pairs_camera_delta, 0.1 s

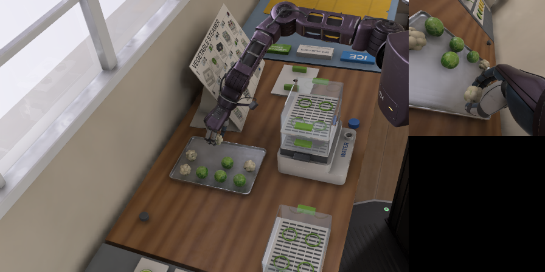R 44 6 1469, 0 65 76, -68 56 -48, 32, tips 13 19 104, 20 63 105, 5 63 105, -8 34 49, -18 33 44. Base. Camera 1057, -13 -73 -67

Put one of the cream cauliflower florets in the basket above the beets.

position x=+25 y=-26 z=-40 rotation rx=-1.1 ry=-6.1 rz=-5.8 grip=-15 thumb thumb_x=+1 thumb_y=+11 thumb_z=-2 index index_x=-1 index_y=-5 index_z=-1 middle middle_x=+0 middle_y=-6 middle_z=-1 ring ring_x=+0 ring_y=+1 ring_z=-2 little little_x=+0 little_y=+1 little_z=-1 | base forward=+0 left=+0 turn_left=+0.0
